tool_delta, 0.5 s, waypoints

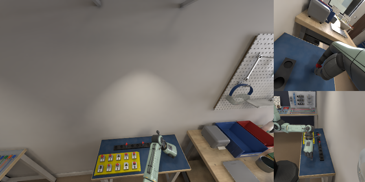R 279 888 403, 2 100 8, 98 0 -18, 0, tips 19 43 148, 22 68 150, 8 52 82, -13 48 73. Base. Head -5 31. Camera 921, 0 52 85, 100 0 0

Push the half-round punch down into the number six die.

R494473471503500480500t501508498i501491497m500501494r500502495 B500500500
